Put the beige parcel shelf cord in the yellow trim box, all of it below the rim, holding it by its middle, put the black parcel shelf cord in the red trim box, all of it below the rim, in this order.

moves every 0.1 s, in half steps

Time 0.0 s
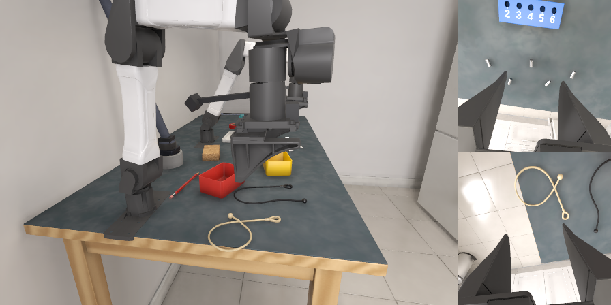C519 R502547357499600501519499598075 L551556516499600499517501598075

R500500500500500500495
R494504498500506500500
R486512495500514500492
R472526493500526500500
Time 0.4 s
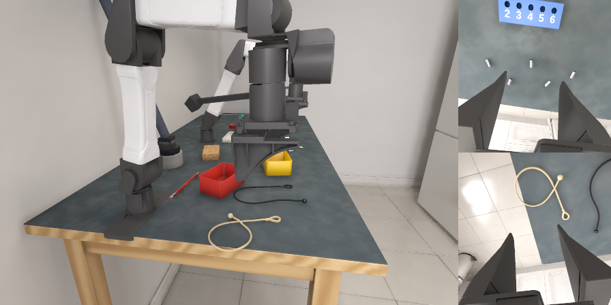C519 R501547357499600501520499598062 L551556515499600499517501598075

R456540490498540500491
R450546488496550496500
R453546486494556494491
R461546482494558492500
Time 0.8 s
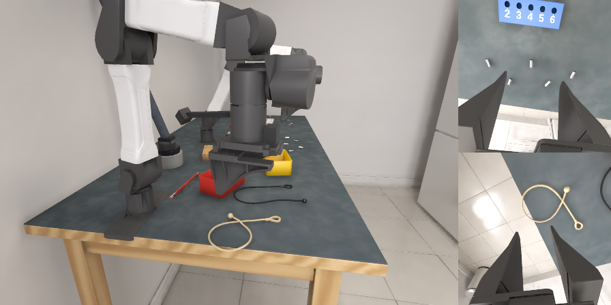C519 R492555356496600503540499591044 L551556515499600499517501598075

R469546481492560492492
R475546481492560492500
R481546483492560494494
R487542485492558494500
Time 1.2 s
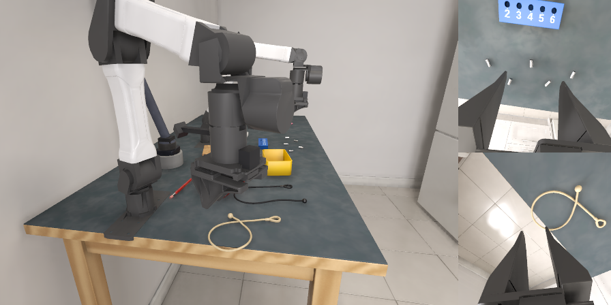C519 R487562354497600503563500578030 L551556515499600499517501598075

R491540488492554494500
R496530490492542494500
R500518490492530494500
hold
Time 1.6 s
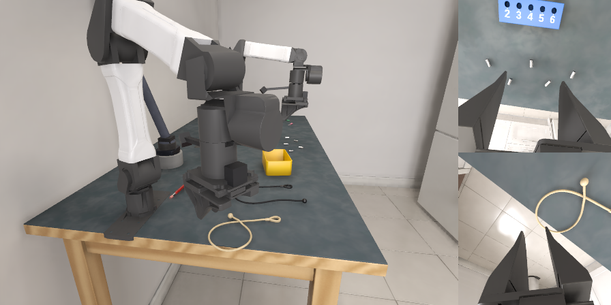C519 R485567354498600502576500565030 L551556515499600499517501598075

hold
R502502494
R500512496
R498528496
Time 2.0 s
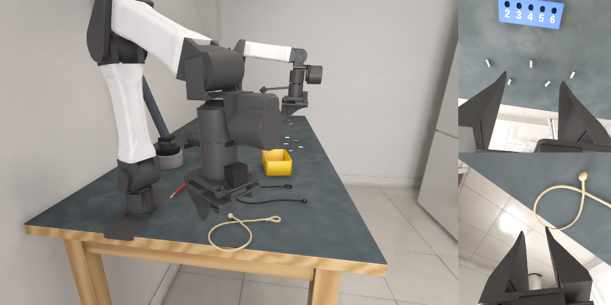C519 R486567353500600501578500563030 L551556515499600499517501598075

R498554496
R498576496
R500590494
R504596490
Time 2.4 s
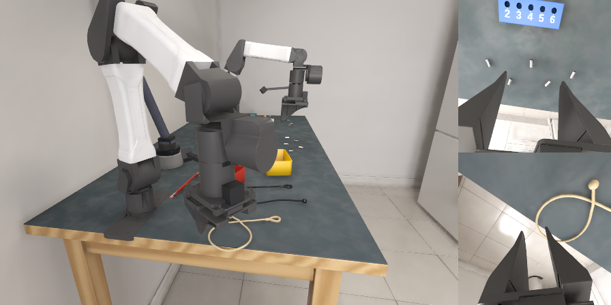C519 R484576354499600502578500563030 L551556515499600499517501598075

R508586488
R511570486
R513548487
R511536486494504496470
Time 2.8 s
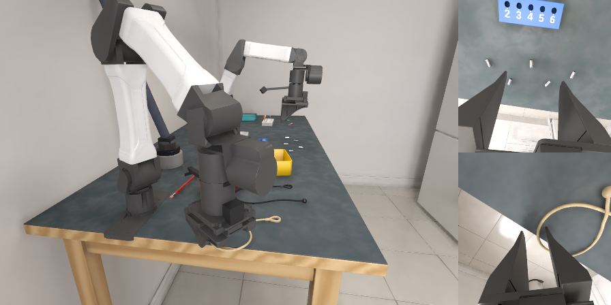C519 R484583355498600502578500563030 L551556515499600499517501598075

hold
hold
hold
hold
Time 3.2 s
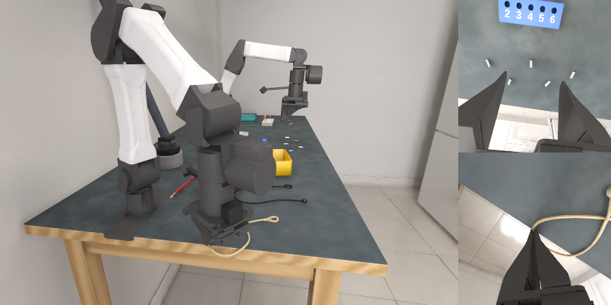C519 R484583354498600501577501563002 L551556515499600499517501598075

hold
R514534495
R514524493
R514508493496504494500
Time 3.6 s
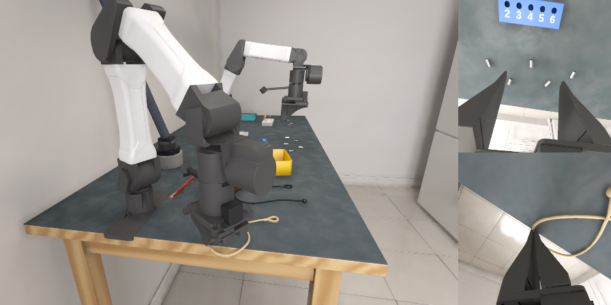C519 R484583354498600501577501563002 L551556515499600499517501598075

R514474493496504492500
R516436495495506488500
R518390499489508476500
R522350505485510465500
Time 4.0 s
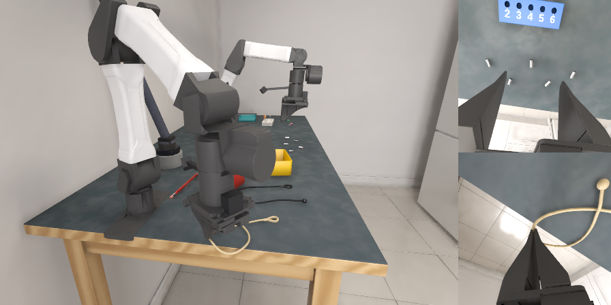C519 R486576353503600498578499562002 L551556515499600499517501598075

R517330515484512457500
R507330526488514459500
R496338536492514464500
R492344540493514466500
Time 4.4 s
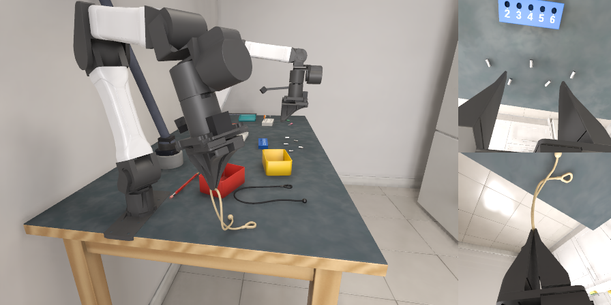C519 R489551353526595485579488560002 L551556515499600499517501598075

R496346540494514464500
R500346544494514462500
R512356557494514460500
R521370573498512462500
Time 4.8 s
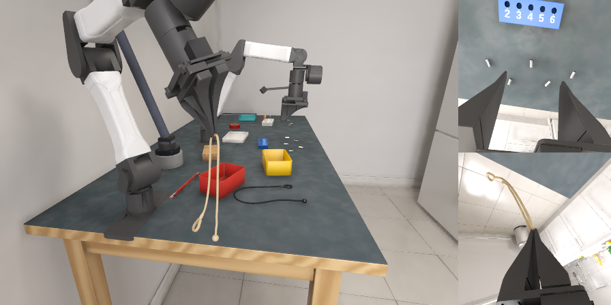C519 R491528358545586476578476558002 L551556515499600499517501598075

R534394598513510471500
R541422610529512483500
R549454618538516494500
R553482624544516502500
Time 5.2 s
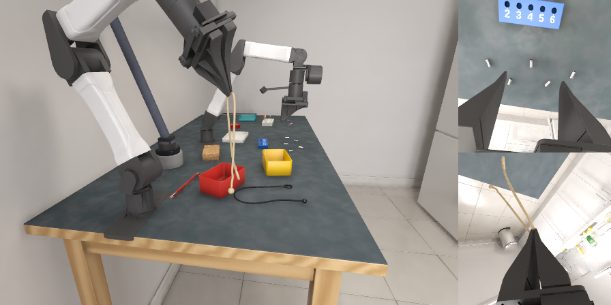C519 R499515374556581485572461557002 L551556515499600499517501598075

R555500626544518506500
R555504626542520506500
R559498623540520502500
R565494623540520500500
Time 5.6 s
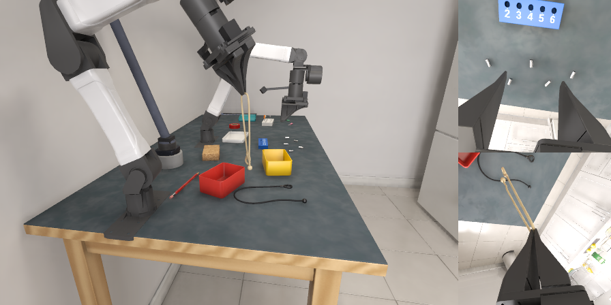C519 R505517394551586500575455549002 L551556515499600499517501598075

R573490623540520496500
R581488626540518494500
R587486630540518492500
R591484632540516490500
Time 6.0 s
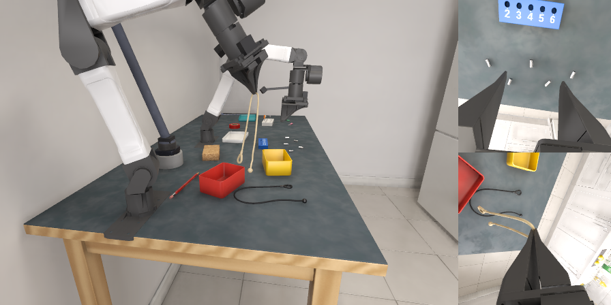C519 R514519412550586512578450538002 L551556515499600499517501598075

R592482634542516490500
R592478636542514490500
R590476634544512490500
R589474630542510490500
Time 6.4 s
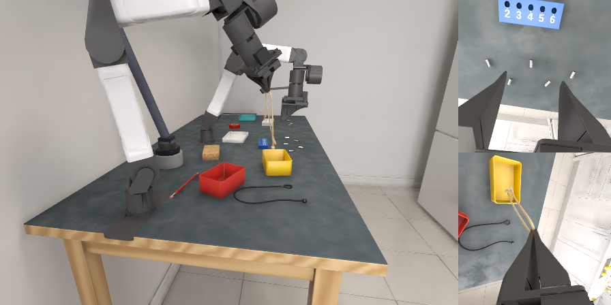C519 R524520430551583523579444527002 L551556515499600499517501598075

R577474615540508490500
R566474599534508489500
R551474576528506491500
R540472558522504493500
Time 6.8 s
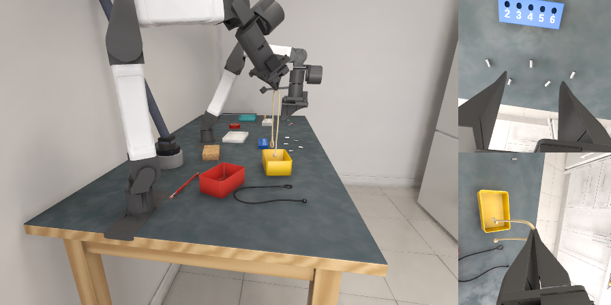C519 R532519442553579532578440518002 L551556515499600499517501598075

hold
hold
R513482521510502494500
R509486516
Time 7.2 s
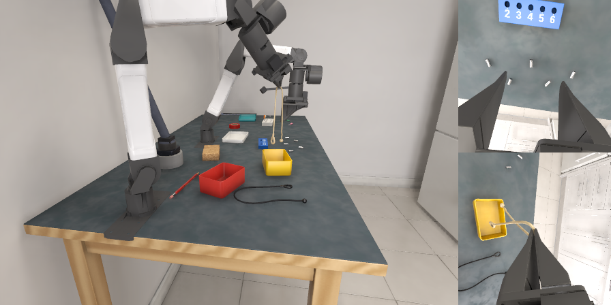C519 R534518444554577534578439514002 L551556515499600499517501598075

hold
hold
hold
hold
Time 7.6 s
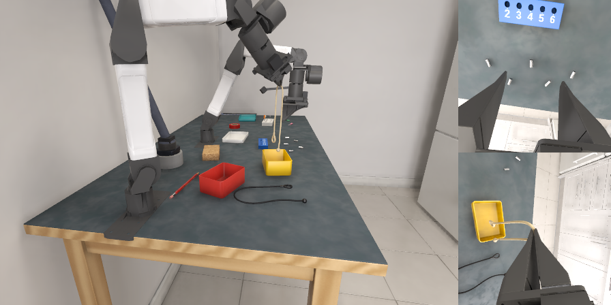C519 R535517445555576535577438513002 L551556515499600499517501598075

R503494512504498498500
hold
hold
hold
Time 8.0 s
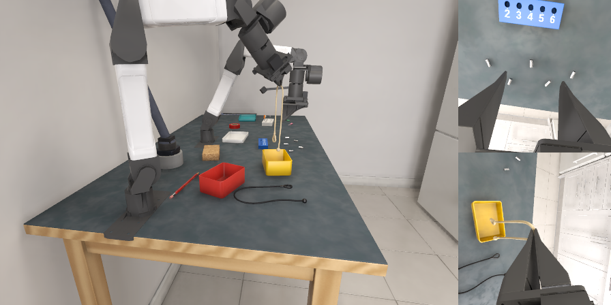C519 R535517445555576535577438513002 L551556515499600499517501598075

hold
hold
hold
hold
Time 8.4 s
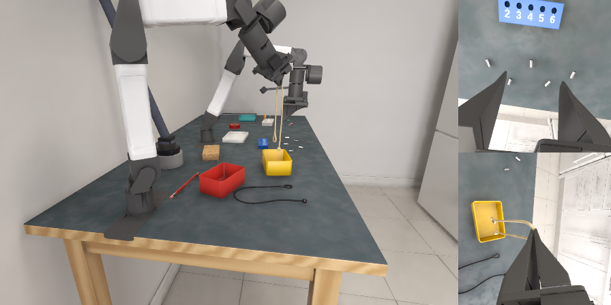C519 R535517445555576535577438513002 L551556515499600499517501598075

hold
hold
hold
hold
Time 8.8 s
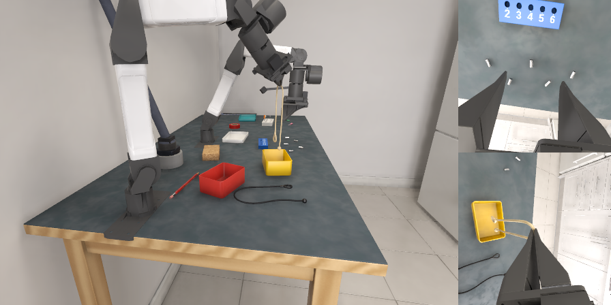C519 R535517445555576535577438513002 L551556515499600499517501598075

hold
hold
hold
hold
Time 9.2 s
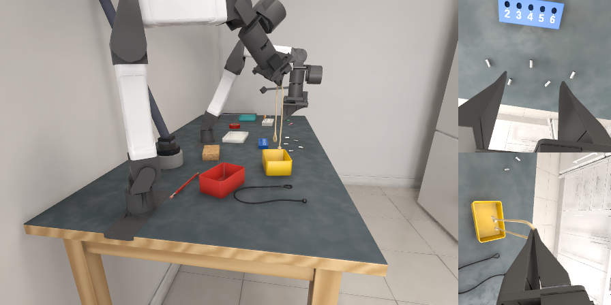C519 R535517445555576535577438513002 L551556515499600499517501598075

hold
hold
hold
R506506508502500502500
